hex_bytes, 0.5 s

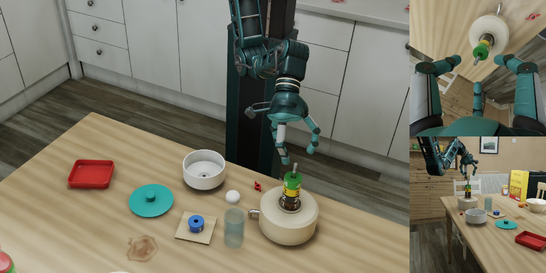R 212 743 861, 16 94 -28, 51 17 85, 72, tips 0 -44 153, 38 22 152, -38 22 152. Camera 1009, -1 63 78, 100 1 0

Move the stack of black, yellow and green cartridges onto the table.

8008008008008008008E080081D7FF7CB7E780F8117F27FF
